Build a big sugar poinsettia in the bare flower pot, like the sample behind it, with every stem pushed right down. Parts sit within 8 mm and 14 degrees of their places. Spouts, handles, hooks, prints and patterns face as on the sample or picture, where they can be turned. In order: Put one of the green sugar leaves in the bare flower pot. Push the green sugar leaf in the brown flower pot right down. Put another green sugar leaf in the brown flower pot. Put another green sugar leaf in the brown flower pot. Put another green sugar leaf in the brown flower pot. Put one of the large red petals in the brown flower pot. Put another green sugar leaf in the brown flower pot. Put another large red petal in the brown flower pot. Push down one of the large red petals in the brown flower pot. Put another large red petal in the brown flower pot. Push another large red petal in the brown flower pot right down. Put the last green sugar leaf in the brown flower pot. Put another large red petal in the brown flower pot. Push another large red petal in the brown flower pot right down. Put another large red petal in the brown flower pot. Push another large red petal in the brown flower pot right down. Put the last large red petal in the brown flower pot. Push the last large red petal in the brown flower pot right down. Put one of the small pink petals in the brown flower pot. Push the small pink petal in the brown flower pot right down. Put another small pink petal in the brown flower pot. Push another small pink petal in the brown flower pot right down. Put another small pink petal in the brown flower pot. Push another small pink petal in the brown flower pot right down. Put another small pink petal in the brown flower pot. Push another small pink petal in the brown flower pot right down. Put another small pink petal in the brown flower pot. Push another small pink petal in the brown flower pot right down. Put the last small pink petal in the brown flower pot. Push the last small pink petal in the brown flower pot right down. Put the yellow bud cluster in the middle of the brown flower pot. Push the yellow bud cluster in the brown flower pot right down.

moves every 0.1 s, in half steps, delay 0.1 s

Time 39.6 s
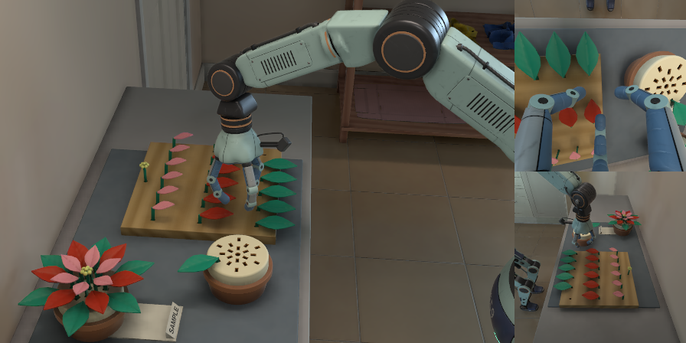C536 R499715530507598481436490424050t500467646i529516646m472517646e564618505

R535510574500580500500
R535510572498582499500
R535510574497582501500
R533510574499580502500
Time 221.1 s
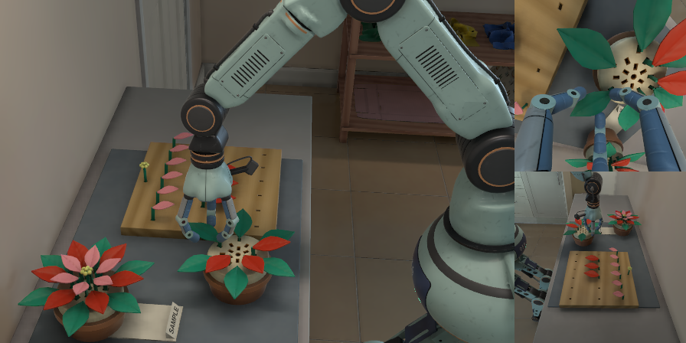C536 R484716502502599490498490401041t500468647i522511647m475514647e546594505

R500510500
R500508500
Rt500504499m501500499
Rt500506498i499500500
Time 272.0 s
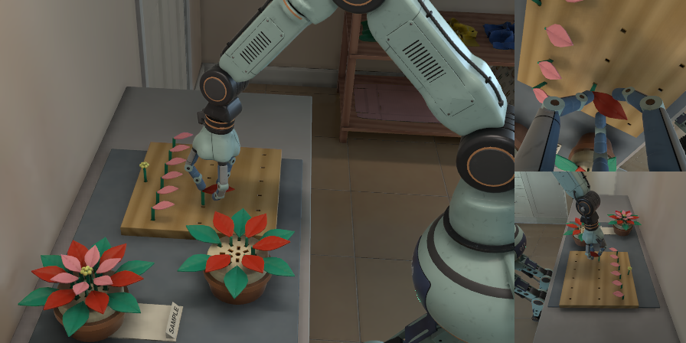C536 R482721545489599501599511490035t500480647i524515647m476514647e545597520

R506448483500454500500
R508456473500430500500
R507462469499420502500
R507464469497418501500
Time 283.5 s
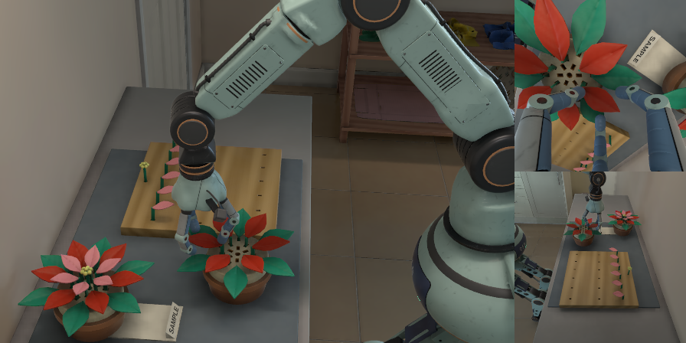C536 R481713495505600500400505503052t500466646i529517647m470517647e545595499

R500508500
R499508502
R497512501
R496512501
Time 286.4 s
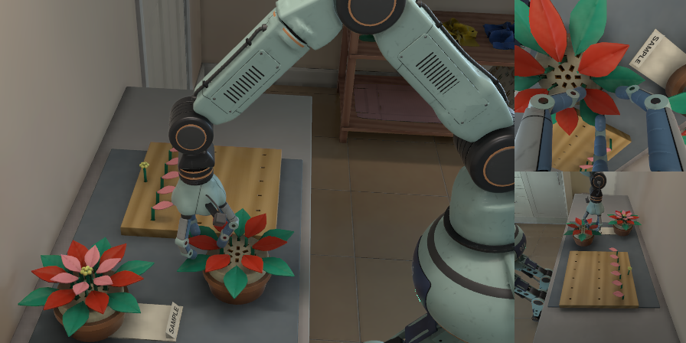C536 R481715495506600500400506503051t500468646i529517647m470517647e543596499

R494510500t500498501
Rt500499501
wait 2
R500508500t500503499i497498499m503498499
R502506501t500508498i492495498m508495498
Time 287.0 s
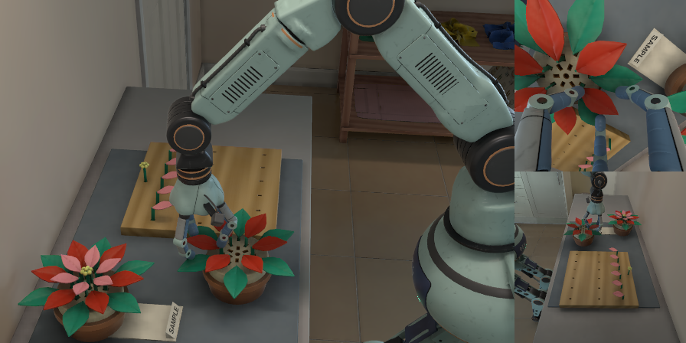C536 R481715495506600500400506503053t500465647i529517647m470517647e543597499

R503502499t500512497i487493496m513492496
R502498501t500513497i487493496m513493496
R500494500t500498501i505503502m495503502
R498490499i508505503m492505503
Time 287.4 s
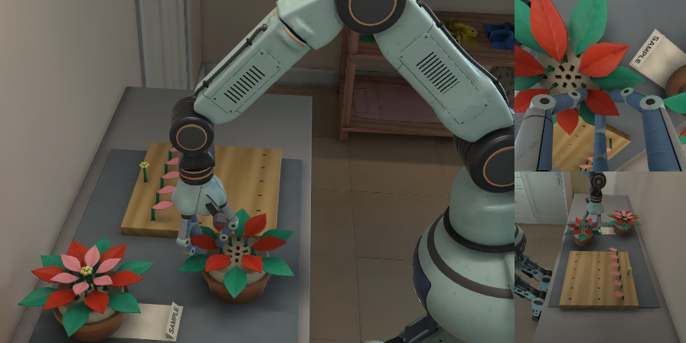C536 R481715495505600500400505503036t500470646i521512644m479512644e543596499

R497474501501502503500i510505503m490505503
R498462510500510500500i504502501m496502501
R495466538500532500500
R488480568499556497500i499499499m501500499
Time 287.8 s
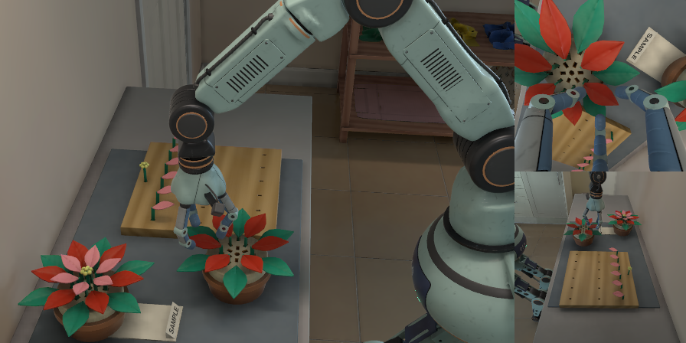C536 R481709496505600500401505509051t500467647i529517647m471517647e546594499

R485494584499570497500
R484502590499576497500m501500500
R487506589499576497500
R487504589499578497500
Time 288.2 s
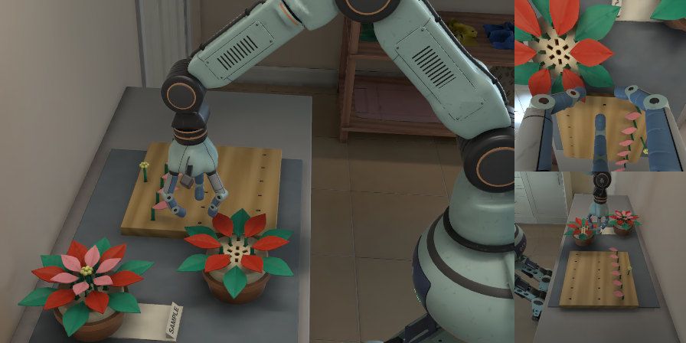C536 R477708514506600496419507558050t500467647i528516647m472517647e545595507

R485506588499576497500
R484508590498576499500
R487510589498576499500
R488510587498576499500
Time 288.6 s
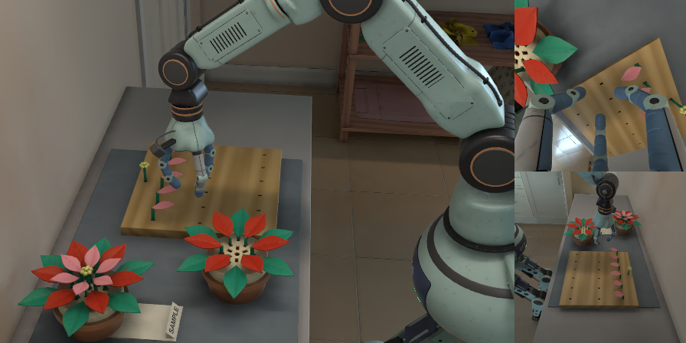C536 R474709534504600491464509593049t500467647i528516647m472517647e541600516

R487510589498576499500
R487510589497576501500
R486508586499574502500
R487510589499576502500
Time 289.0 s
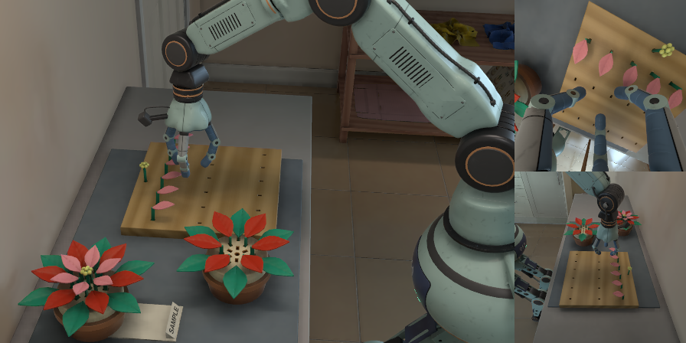C536 R470711552498599489521512597049t500467647i528516647m472516647e539605526

R487510589499576502500
R487510589499578504500
R486508586499578504500
R486508584499576502500
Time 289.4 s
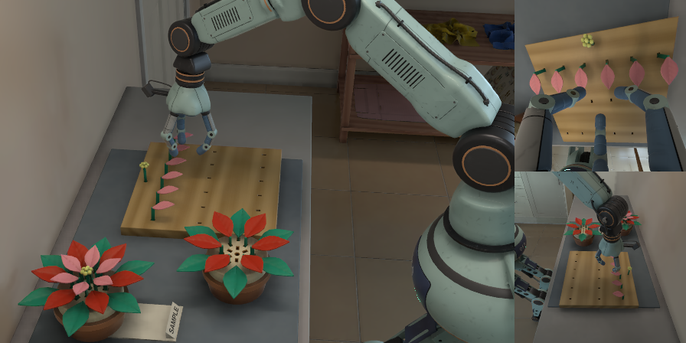C536 R467713572491599490571513569049t500467647i528516647m472516647e538612536

R486510586499576502500
R486510586501574504500
R490508575501566504500
R492508563501556503500
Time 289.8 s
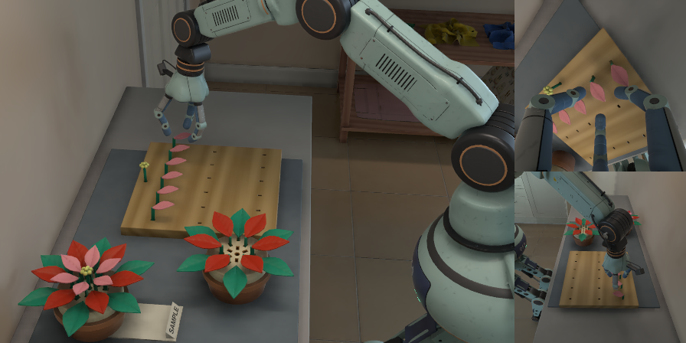C536 R463715591485599496597515521049t500467647i528516647m472516647e537620544

R492512546501540503500
R494514530501526503500
R497508514502514501500
hold
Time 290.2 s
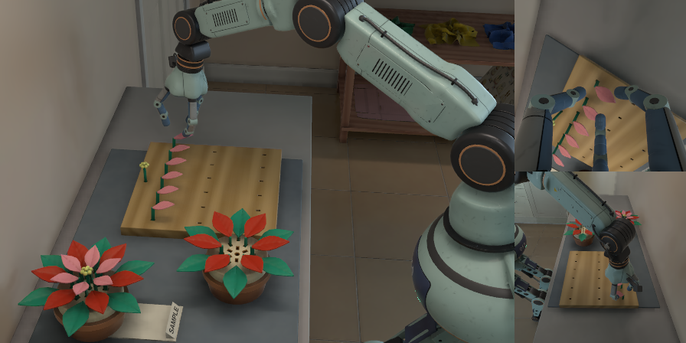C536 R461717600484599500598516494049t500467647i528516647m472516647e536626549

hold
hold
R501510498500496500500t500506500i496498500m505497500
R501520496498494499500
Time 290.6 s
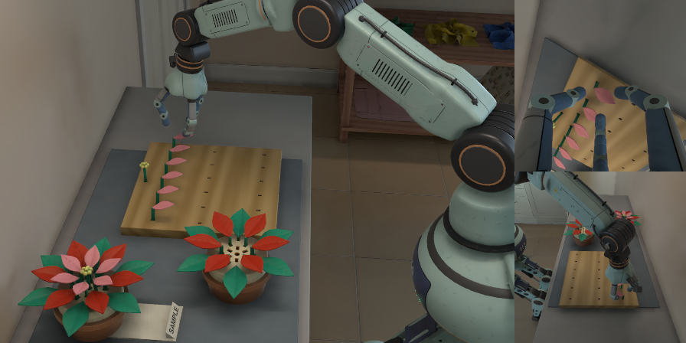C536 R461717600484599501598516494049t500467647i528516647m472516647e536627549

R499526497t500506500i496498500m505497500
R498526499500498500500t500502499m502499499
R501520498t500505498i494497498m506496498
R501510498t500501500i498499500m501499500
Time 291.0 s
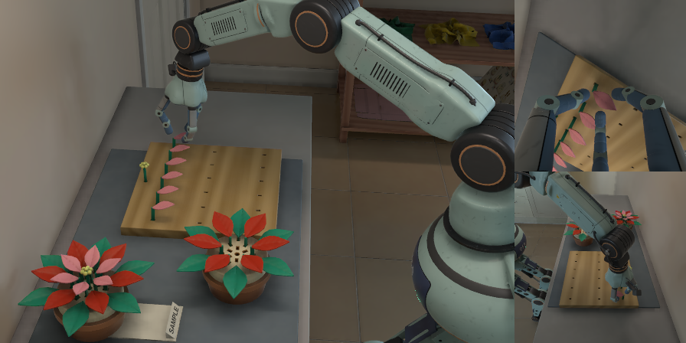C536 R461723599484599500599516496038t500474646i524514646m477513646e535629550

R500504500
hold
hold
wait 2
R497502501
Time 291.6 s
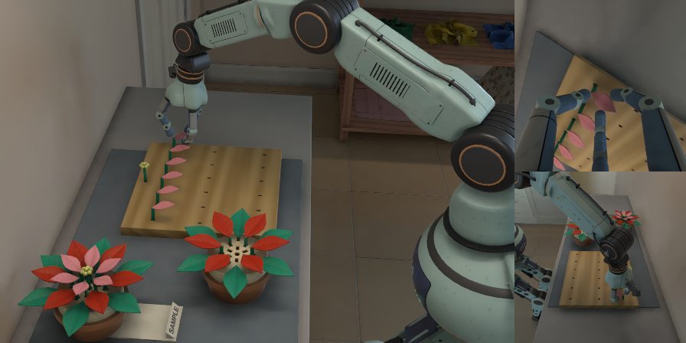C536 R461724599484599500599516496035t500475647i522513646m479512647e535630550

R496502501
R496502501
hold
hold
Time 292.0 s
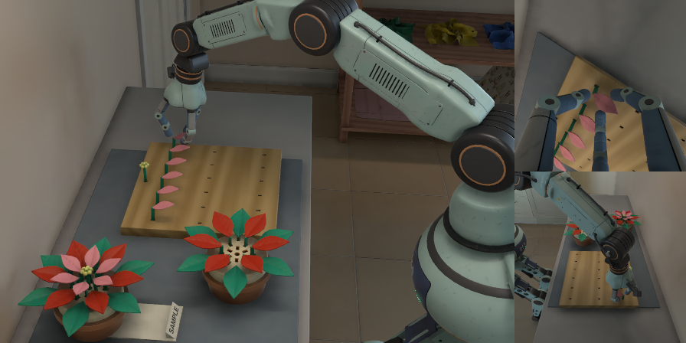C536 R461724599484599500599516496035t500475647i522513646m479512647e534631550

hold
Rt500502501i498499501m502499501
hold
Rt500502501
Rt500502501i497499500m503498500
Rt500503501i497498500m503498499
Rt500503500i497498499m503498499
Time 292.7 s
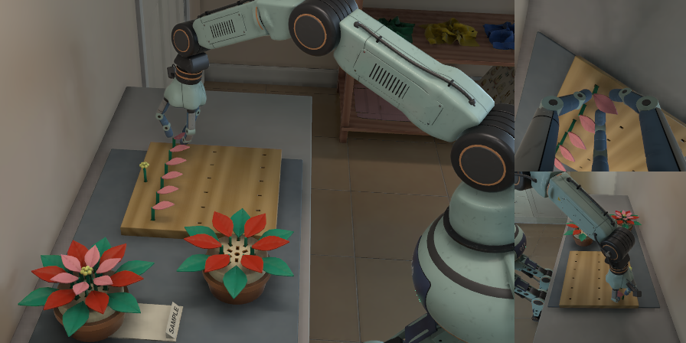C536 R461724599484599500599516496030t500477648i520512647m480511648e534631550

Rt500505499i496498499m504498498
Rt500505498i495498498m505498498
Rt500505499i495499498m505499498
Rt500504499i497499499m502500499
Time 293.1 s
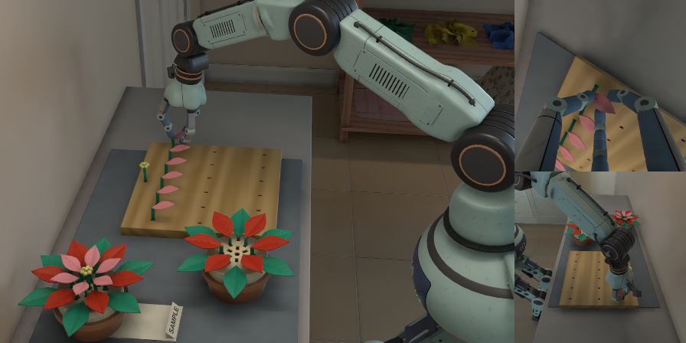C536 R461724599484599500599516496022t500482647i518510647m483509646e534631550

Rm501500501
Rt500504499i498499500m500500501
Rt500503499i499499500
Rt500501500i500499500m500500499
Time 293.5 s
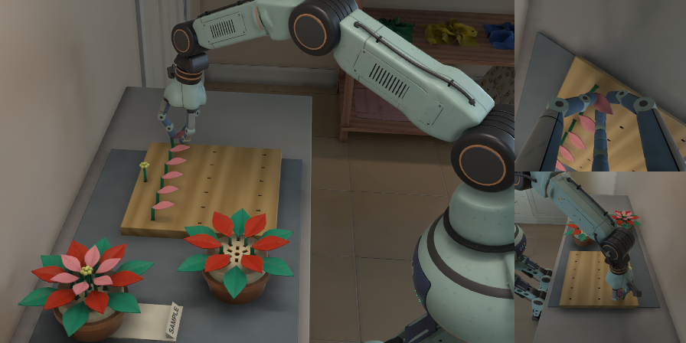C536 R461724599484599500599516496019t500485647i516510646m484510647e534631550

Rt500497501i501501500m500500499
Rt500495501i503502500m498501499
Rt500493500i505503499m496503499
Rt500489500i507504500m492504500
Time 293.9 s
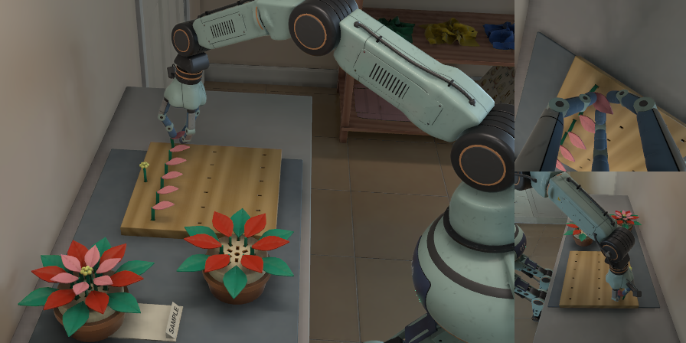C536 R461724599484599500599516496021t500484647i517510647m483510646e534631550

Rt500492499i504502500m495502500
Rm497501501
hold
hold
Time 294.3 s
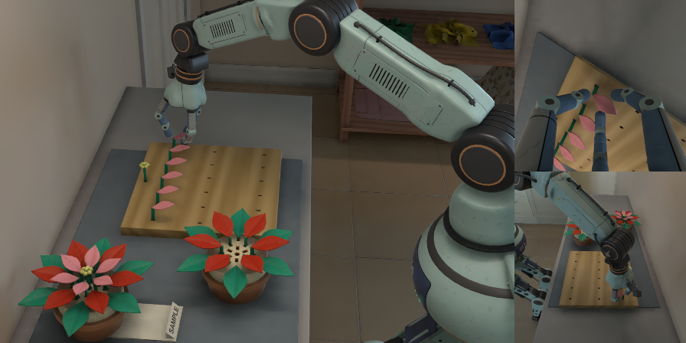C536 R461724599484599500599516496036t500474647i522513646m477513646e534631550

hold
R498498499
R494500500
hold
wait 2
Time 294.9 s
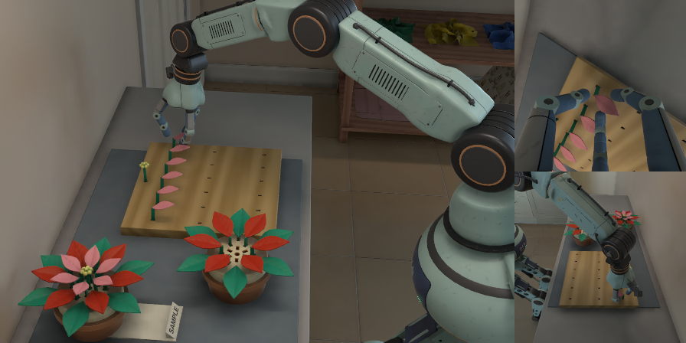C536 R460724599484599500599516496037t500474646i522513646m477513647e534632550

R500498500
R498498499
hold
hold
hold
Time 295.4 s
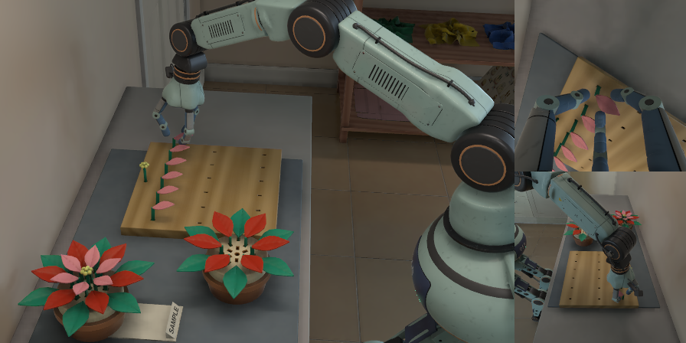C536 R460724599484599500599516496037t500474646i522513646m477513647e534632550

Rt500502501i498499501m502499501
hold
Rt500502501m502499500
Rt500502500i497498499m504498499
Rt500502501
Rt500502500
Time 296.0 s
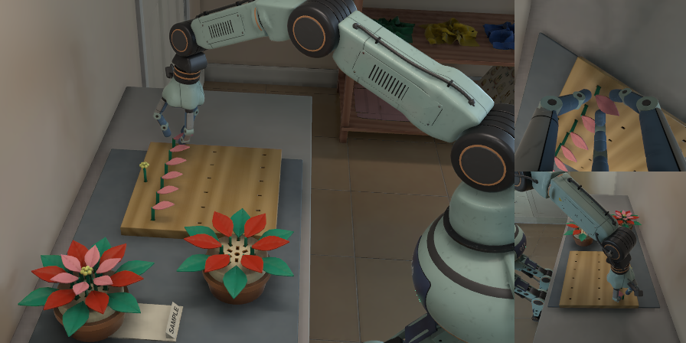C536 R460724599484599500599516496031t500476647i520512647m480512647e534632550

Rt500502500i497498499m503498499
Rt500503501m504498499
Rt500503501i497499500
hold
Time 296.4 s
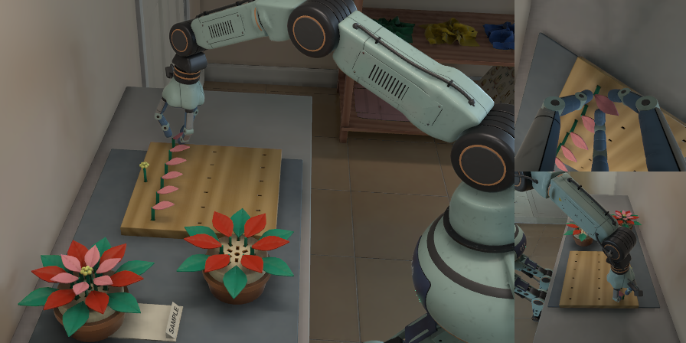C536 R460724599484599500599516496027t500479648i520510647m481510647e534632550

Rt500505499i497501500m504500499
Rt500505498i495501499
hold
R499500502
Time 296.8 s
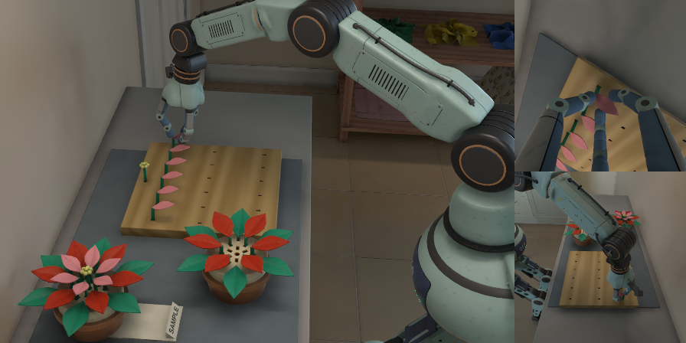C536 R460724599484599500599516496024t500484647i519512647m482510647e534632550

hold
R499498502
R499496502
R500494500
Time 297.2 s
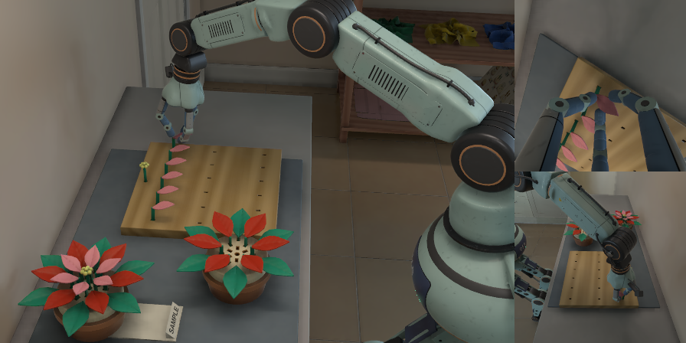C536 R459723599484599500599516496023t500485647i519512647m482510647e534632550

R500492500
R500490500
R500492500
R500494500
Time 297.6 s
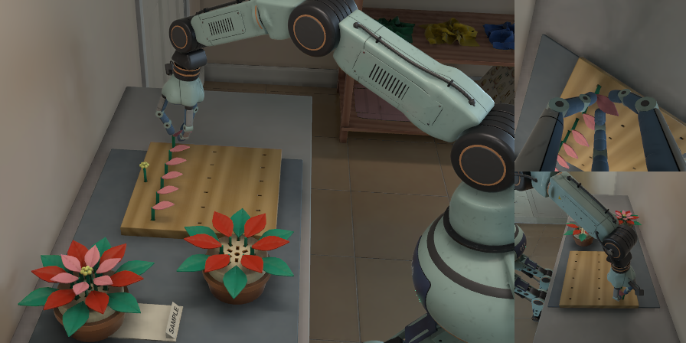C536 R459722599484599500599516496023t500485647i519512647m482510647e534631550

R500496500
hold
R500498500
hold
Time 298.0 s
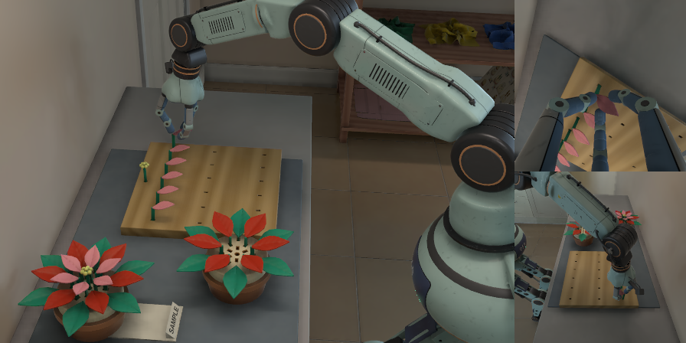C536 R459721599484599500599516496023t500485647i519512647m482510647e534631550

hold
R500498500
R500496500
R500492500
R500490500
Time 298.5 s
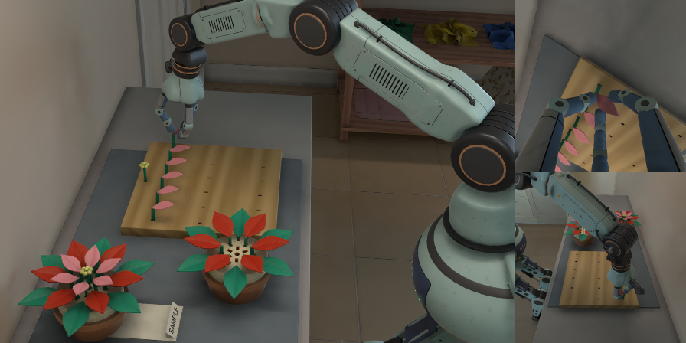C536 R459720599484599500599516496023t500485647i519512647m482510647e534630550

R500486500
R500480500500498500500
R501462496500494500500
R503444486500486500500
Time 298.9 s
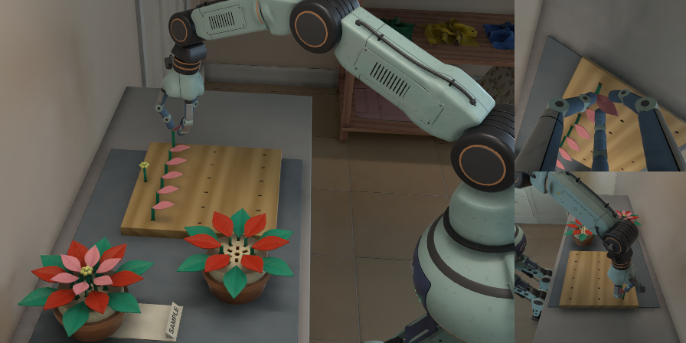C536 R459717599484599500599516497023t500485647i519512647m482510647e535629549

R511436464500462500500
R519438443500438500500
R523454432500424500500
R524472428499420497500
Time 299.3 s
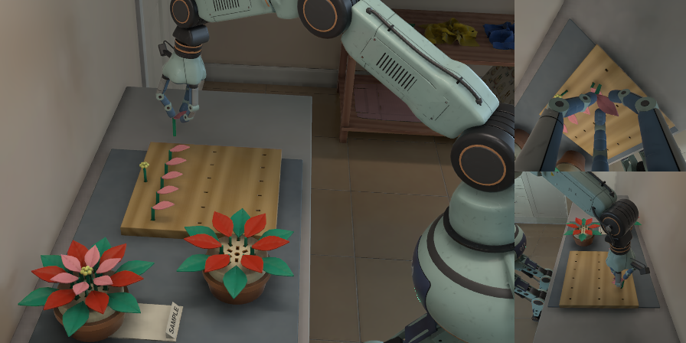C536 R462705592484599496596516524023t500485647i519512647m482510647e538618545

R521482425499418497500
R519486424498420499500
R519486424498420499500
R519486424498418499500
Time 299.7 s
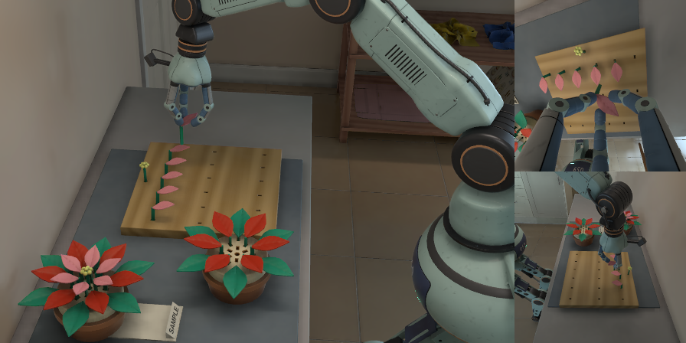C536 R467700576490599488565516574023t500485647i519512647m482510647e541609538

R518488421500418500500
R519488420500420500500
R517486419498420499500
R517486419498418499500
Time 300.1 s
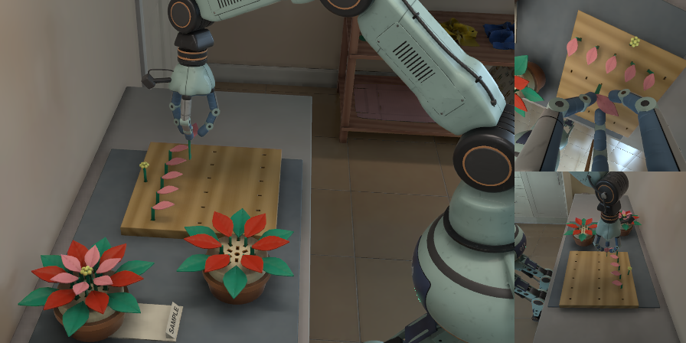C536 R472697559498599484511516598023t500485647i519512647m482510647e543602530

R517488417498420499500
R518486415499420497500
R519486413499418497500
R519488411498418499500
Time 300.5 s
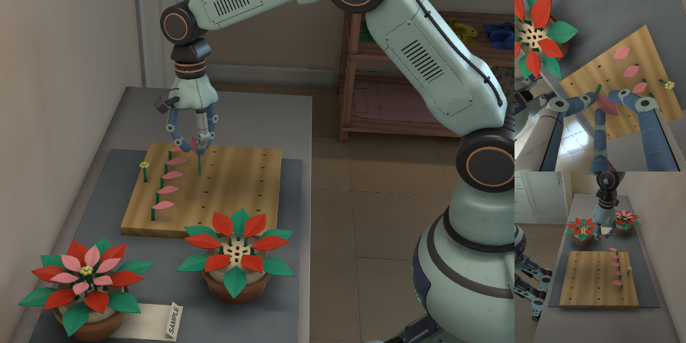C536 R477694540508599485453517586023t500485647i519512647m482510647e545597521

R520488409500418500500
R519488411500420500500
R522492410498420499500
R523500408499420497500
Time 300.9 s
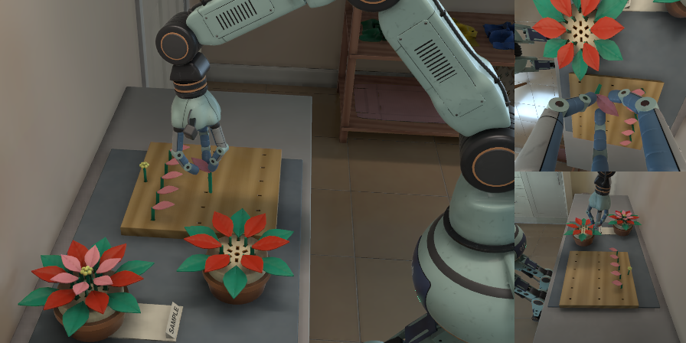C536 R482691521515599493411516543023t500485647i519512647m482510647e549592511

R525510409499420497500
R526522410498422499500
R525532420500430500500
R522538434500442500500
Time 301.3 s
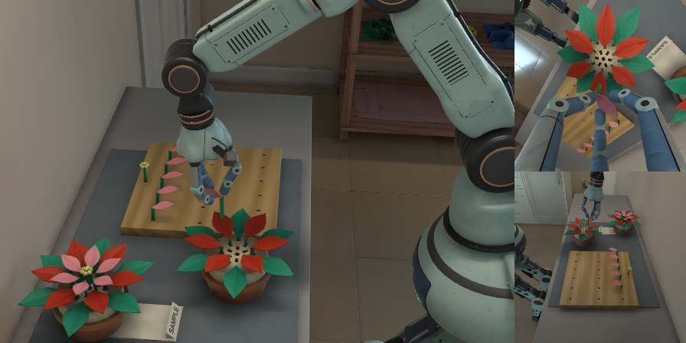C536 R487693502517598503403517485023t500485647i519512647m482510647e552589501

R514538454498460499500
R508532473498476499500
R503520491
R501508498
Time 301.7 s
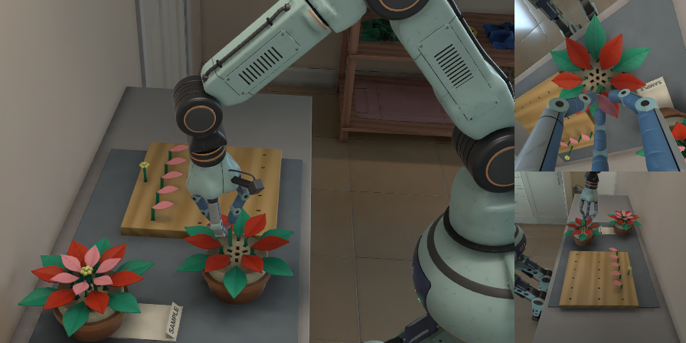C536 R491701492516598508413518454023t500485647i519512647m482510647e551590496

hold
hold
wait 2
R499498502
hold
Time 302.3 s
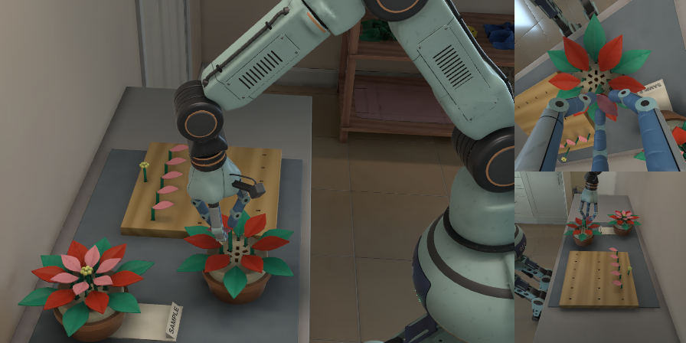C536 R491702491516598508413517453023t500485647i519512647m482510647e551590496

hold
hold
R499510497500494500500
R498520495500490500500
R498518495500492500500
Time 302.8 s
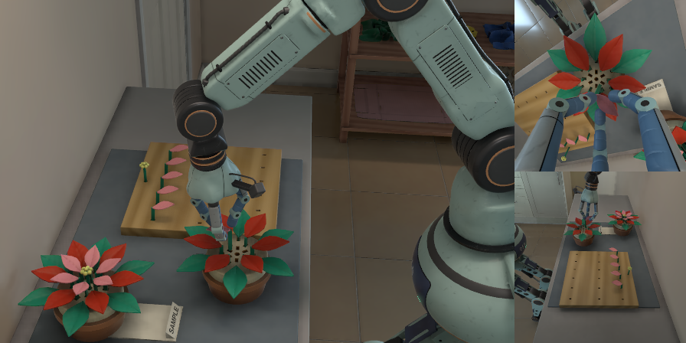C536 R491703491515598508414517452023t500485647i519512647m482510647e550590496

R498512499497494501500
R499506502497494501500
R501504503497494503500
R504502501493496512500
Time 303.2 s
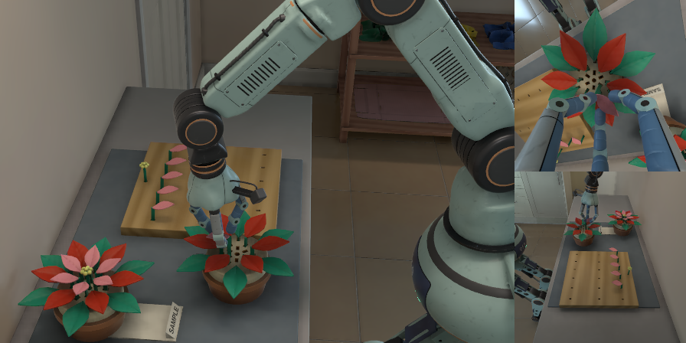C536 R491706491515599508417517447023t500485647i519512647m482510647e549591496

R506502502489496519500
R504502501490498516500
hold
hold
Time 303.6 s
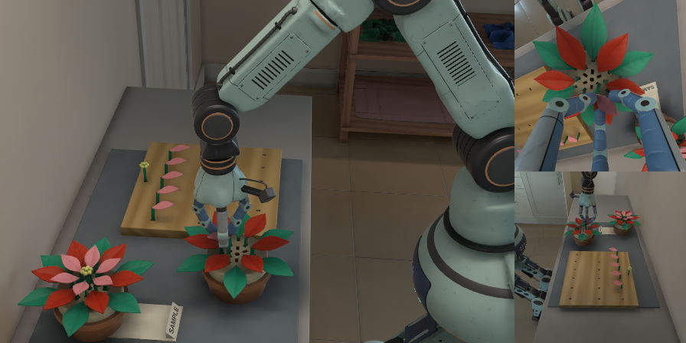C536 R491706491504600502417505444023t500485647i519512647m482510647e554588498

R500500500
R502500501501500498500
R499500502502500494500
R497502501502502494500
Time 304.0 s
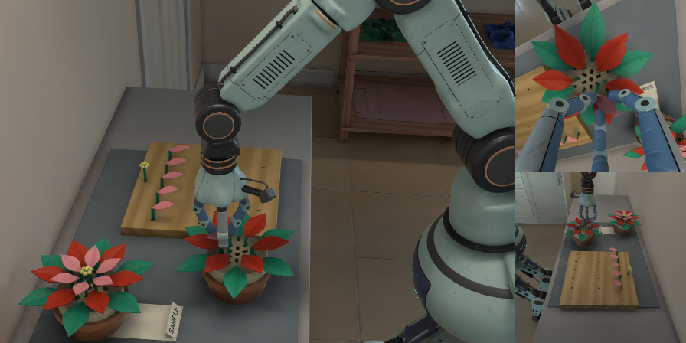C536 R491706491504600502417505444023t500485647i519512647m482510647e554588498

R500504500495504507500
R504504501489504524500
R508504503489504526500
R508506503491502520500t500503500i500498499m499500500
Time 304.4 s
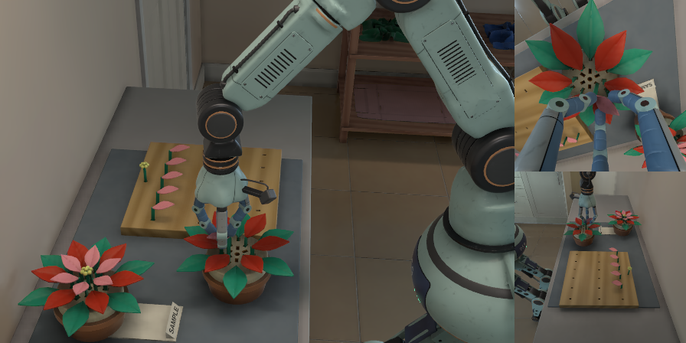C536 R491707491499600498416498446022t500485647i518512647m482510647e556587499

R502508501494500511500i501497499
R502510501496500505500t500503500
Rt500500501i500497499m501499499
Rt500497501i499499499m502500499
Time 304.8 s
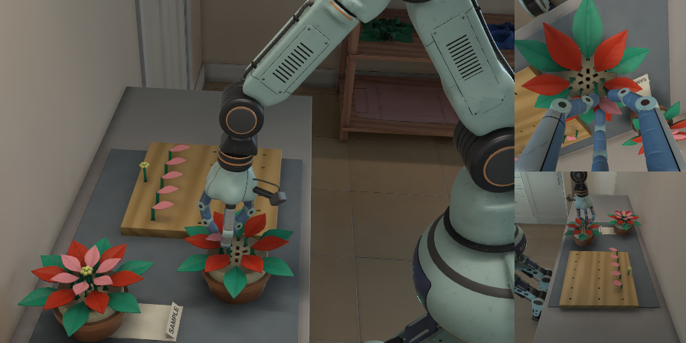C536 R492708492489599493416487447019t500491645i519510647m481511647e559584500

Ri499501500m501500500
R498506499500500500500t500496502
Rt500500501i501503500m499501500
Ri502504500m498501500
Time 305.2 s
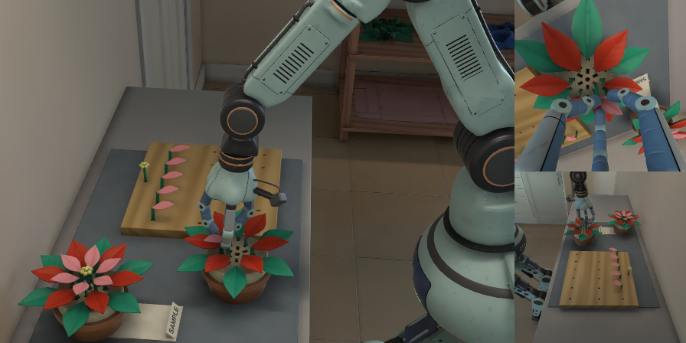C536 R492708492488599493416486447018t500493644i519510646m481511647e559584500

Ri501502500m499501500
hold
Ri500499500
hold
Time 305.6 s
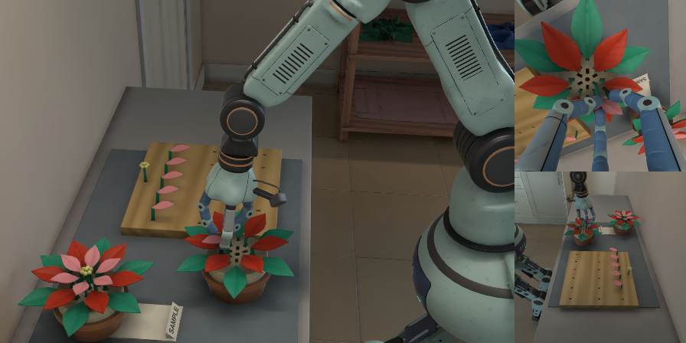C536 R492708492488599493416486447019t500495643i520512646m480512647e559584500

hold
hold
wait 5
R502502501
hold
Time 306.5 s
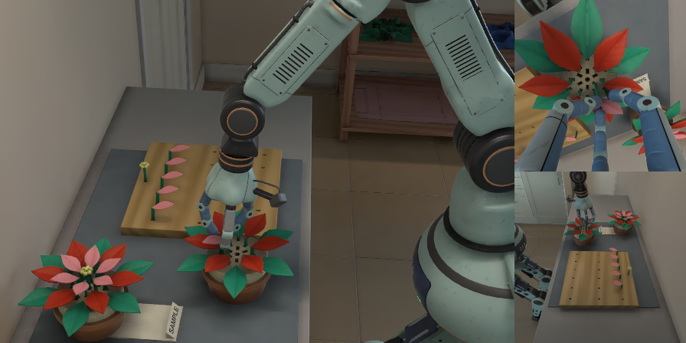C536 R492708492488599493416486447019t500495644i520512646m480512647e559584500

hold
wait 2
R501498498
R501492498
R500488500
